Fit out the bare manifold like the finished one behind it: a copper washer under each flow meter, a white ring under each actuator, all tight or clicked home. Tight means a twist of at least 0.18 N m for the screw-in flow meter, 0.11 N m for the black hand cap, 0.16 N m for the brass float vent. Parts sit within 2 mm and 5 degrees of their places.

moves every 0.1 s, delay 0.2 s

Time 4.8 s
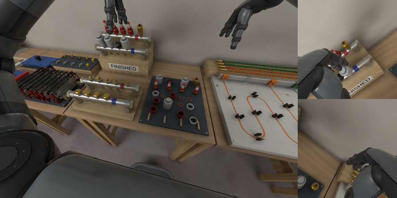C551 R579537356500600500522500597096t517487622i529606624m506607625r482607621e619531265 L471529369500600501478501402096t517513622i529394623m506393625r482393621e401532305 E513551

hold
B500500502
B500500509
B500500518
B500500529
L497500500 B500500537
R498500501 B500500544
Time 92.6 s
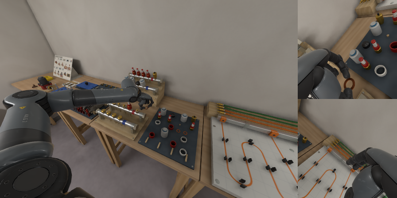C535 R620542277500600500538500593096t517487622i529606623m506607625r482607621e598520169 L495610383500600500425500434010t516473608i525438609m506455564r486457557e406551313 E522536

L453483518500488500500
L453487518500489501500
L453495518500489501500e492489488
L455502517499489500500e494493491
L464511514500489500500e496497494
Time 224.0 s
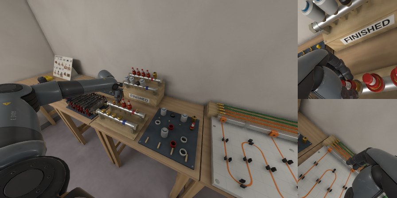C535 R620542277500600500538500593096t517487622i529606623m506607625r482607621e598520169 L444611404497598480491480402021t519474623i525436625m506436624r486457556e403543309 E522536

Lt498502500i501494499r500501505
L500499500t499501500i500498500m500497500r500501505
L500493500t499506500i500495500m500493500r500501505
L502486499r500501504
L508479497501502500500t500504500
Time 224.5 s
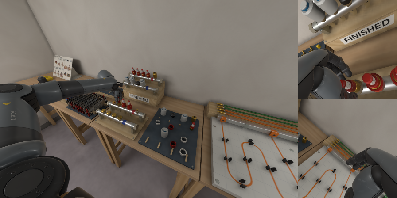C535 R620542277500600500538500593096t517487622i529606623m506607625r482607621e598520169 L444610404497598480491480402033t517478623i526428624m506429624r487459563e403543309 E522536

L516475494502503500500
L527476488502504500500
L537481484502505500500
L545488482503505500500
L549496480502504499500
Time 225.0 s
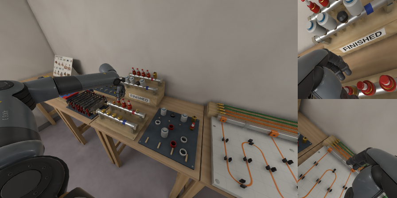C535 R620542277500600500538500593096t517487622i529606623m506607625r482607621e598520169 L453599400497599483486483402043t517483623i526423624m506423624r487460566e402540307 E522536

L552501479502505499500e508500508
L551505479502505499500e511501511
L551507478502505499500
L550510478502505499500
L549512480502505499500
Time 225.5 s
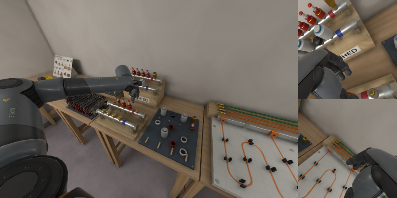C535 R620542277500600500538500593096t517487622i529606623m506607625r482607621e598520169 L480598389496599488477488403043t517483623i526423624m506423624r487460566e405540311 E522536

L549514480503505499500
L549515479503504499500e523510517
L548516479502504499500
L548516480502505499500
L547519480502505499500
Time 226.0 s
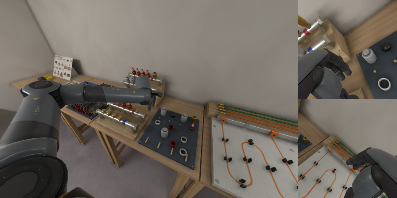C535 R620542277500600500538500593096t517487622i529606623m506607625r482607621e598520169 L508605377497600494469493405043t517483623i526423624m506423624r487460566e416546320 E522536

L545519481503505499500
L543519482503505498500e531514512
L536517485502505498500
L528514487502504499500
L519513491502503499500
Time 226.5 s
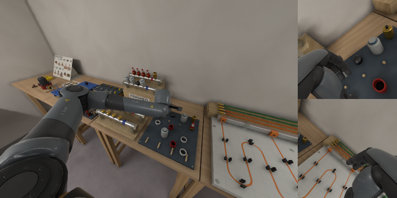C535 R620542277500600500538500593096t517487622i529606623m506607625r482607621e598520169 L532616367498600498460498409043t517483623i526423624m506423624r487460566e432555328 E522536

L512510495501502499500
L506506498
hold
hold
hold
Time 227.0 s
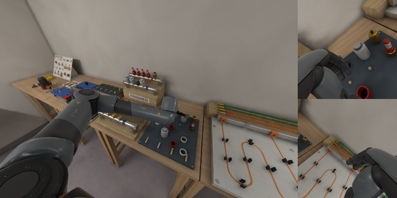C535 R620542277500600500538500593096t517487622i529606623m506607625r482607621e598520169 L541621364499600500456500410043t517483623i526423624m506423624r487460566e440559330 E522536

hold
L499504500
L499508500
L500513500
L500516501
L500520501
L500522500
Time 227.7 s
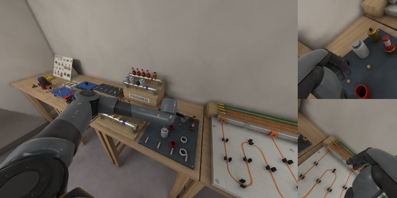C535 R620542277500600500538500593096t517487622i529606623m506607625r482607621e598520169 L540624364499600500456500410043t517483623i526423624m506423624r487460566e440561330 E522536

L499521500500500499500e501508499
L500518500
L500514499
L500510500
L500505500
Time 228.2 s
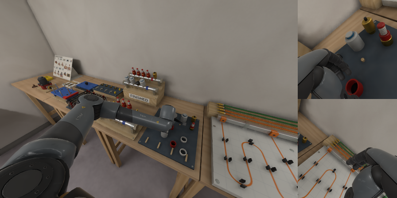C535 R620542277500600500538500593096t517487622i529606623m506607625r482607621e598520169 L540635364500600500456500410043t517483623i526423624m506423624r487460566e441566329 E522536

hold
hold
hold
Lt500494500i500504500m500505500
hold
Li500504500
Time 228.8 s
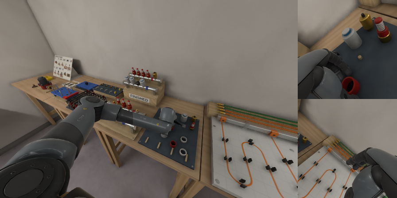C535 R620542277500600500538500593096t517487622i529606623m506607625r482607621e598520169 L540638364500600500456500410043t517483623i526423624m506423624r487460566e441568329 E522536

Lt500496500i500504500m500504500
Lt500496500m500504500
Li500504500m500504500
Lt500501500i500499500m500502500
Lt500495499i500501500
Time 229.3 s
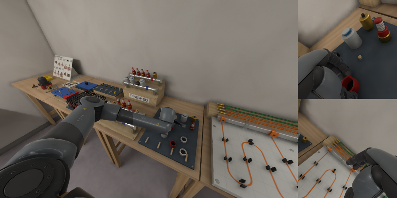C535 R620542277500600500538500593096t517487622i529606623m506607625r482607621e598520169 L540638364500600500456500410029t517476624i526429624m506430624r487460566e441568329 E522536

Lt501489498i500503500m500503499r500500497
Lt501487497i500505499m500504498
L500499500t500491498i500504499r500500497
L500494500t500491498i500506499m500506498r500500497
L499486501r500500497
L495480502r500500497
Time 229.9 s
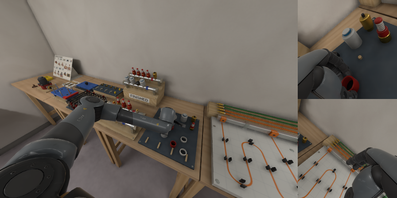C535 R620542277500600500538500593096t517487622i529606623m506607625r482607621e598520169 L540638364500600500456500410027t517474623i526429624m506431624r487460563e441568329 E522536

L489475504t501490498r500500497
L480472508
L470471512t501489498r500499498e473476495
L463471515
L459473517t501488497i500506499m500506499r500499499
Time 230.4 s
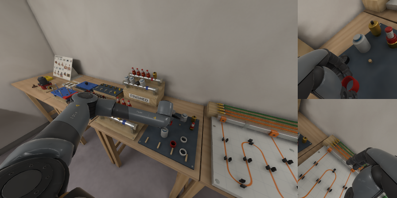C535 R620542277500600500538500593096t517487622i529606623m506607625r482607621e598520169 L535626366500600500456500410027t517474623i526430625m506431624r487460559e435562328 E522536

L457475518r500499499
L456475518t501487497m500507498r500499499
L455477518i499507499r500499499
L455478518e473479480
L455480519i499507498
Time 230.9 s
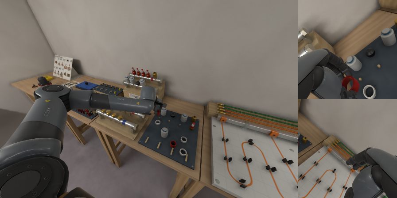C535 R620542277500600500538500593096t517487622i529606623m506607625r482607621e598520169 L513612375500600500456500410027t517474623i526430625m506431625r487458557e417550321 E522536

L454480519
L454482519
L454483519
L453484519
L452485519
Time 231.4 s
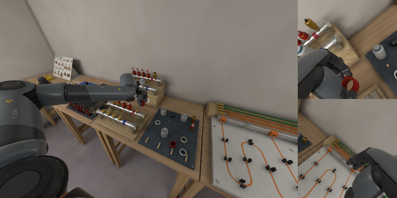C535 R620543277500600500538500593096t517487622i529606623m506607625r482607621e598520169 L488601386500600500456500410026t517474624i526430624m506431625r486457557e404541310 E522536

L453488519
L452490520
L453493519
L457497517
L464503515t502486497
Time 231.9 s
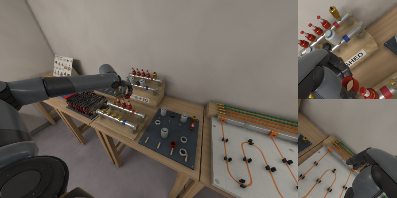C535 R620543277500600500538500593096t517487622i529606623m506607625r482607621e598520169 L461594396500600500456500410026t517474624i526430624m506431625r486457557e398537301 E522536

L472508512
L484512507
L493512503
L497508500
hold
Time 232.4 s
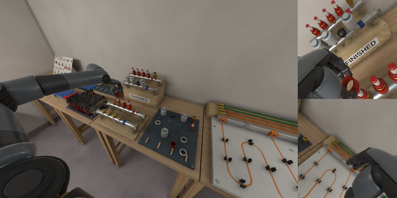C535 R620542277500600500538500593096t517487622i529606623m506607625r482607621e598520169 L444596403500600500456500410026t517474624i526430624m506431625r486457557e397537300 E522536

hold
hold
L501503500t502480494i499510498m500511496
L500507499t503476492i499512497m500513495
L500512499t503474491i499514497m500514495
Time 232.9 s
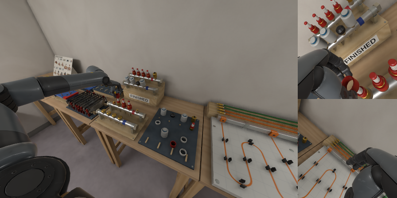C535 R620542277500600500538500593096t517487622i529606623m506607625r482607621e598520169 L443598404500600500456500410026t517474624i526430624m506431625r486457557e397538300 E522536

L499516499
L499520499e501501501
L500521499
L501519499
L500518499
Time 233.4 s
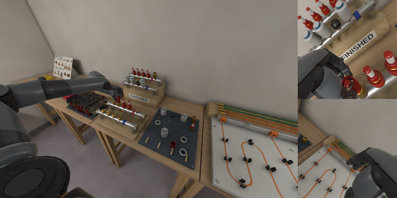C535 R620542277500600500538500593096t517487622i529606623m506607625r482607621e598520169 L443606403500600500456500410025t517473623i526430625m506432624r486457557e397539301 E522536

L500513500
L499509500
L499505500
L500501500
hold
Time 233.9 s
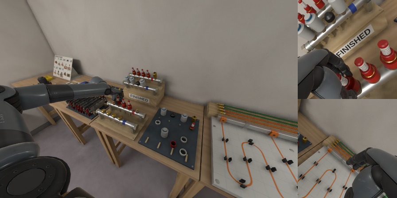C535 R620542277500600500538500593096t517487622i529606623m506607625r482607621e598520169 L443614403500600500456500410025t517473623i526430625m506432624r486457557e398541302 E522536

hold
L500503500t504463484i498520493m500519492
L500507500t506456477i498525491m500524489
L500509500t506455477
L500509500t507455476i498526491m500525489
L500512499
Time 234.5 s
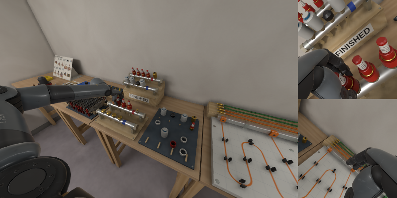C535 R620542277500600500538500593096t517487622i529606623m506607625r482607621e598520169 L443615403500600500456500410024t517472623i526431624m506432624r486457557e398541303 E522536

L500516500
L499519500499501500500
L499522500
L499526500
L499528500
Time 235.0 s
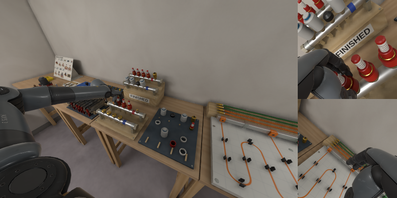C535 R620542277500600501538500593096t517487622i529606623m506607625r482607621e598521170 L443616405501600503456503410024t517473623i525431624m506433624r486457557e397542305 E522536

L499528500
L498526499
L498519499
L498511499
L499505499
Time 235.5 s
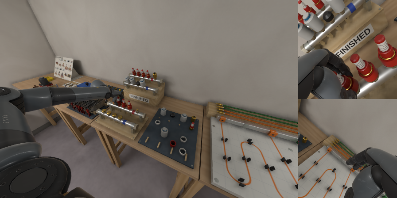C535 R620542277500600501538499593096t517487622i529606623m506607625r482607621e598521171 L443617405501600504456504411024t516474623i525432624m506433624r486457557e397543305 E522536

L499501499
L500501499
L500501499
R500500500 L499501499t507453475i498523491m500523489
hold
Lt505462484i499518494m500518492
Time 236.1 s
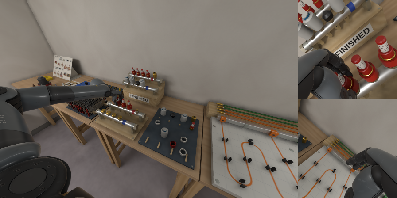C535 R620542277500600500538500593096t517487622i529606623m506607625r482607621e598520169 L443616403500600501455501411024t516474623i525432624m506433624r486457557e397542302 E522536

R499500500 L500500500t501486497i499506499m500506498
L500499500t500501500i500499500m500499500
Lt500501500i500499500
L500500500t500501500i500499500m500498500
R500500499 L501500500t500502500i500499500m500498500
Lt500506499i500495500m500495500r500501502
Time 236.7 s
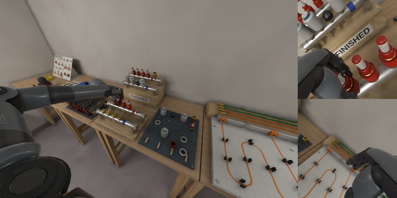C535 R620542277500600500538500593096t517487622i529606623m506607625r482607621e598520169 L443616403500600501455501411029t516476624i526430625m506431624r486457557e397542303 E522536

Lt500507500i501492500m500492500r500501505
Lt500504500i501494500m500495500r500501505
L501499500t500497500i500503500m500502500r500501508
L501493500t501486498i499508499m500507499r500501505
L500486500t500497500i500502500m500501500r500501504
L501479500t501496500i500502500m500502500
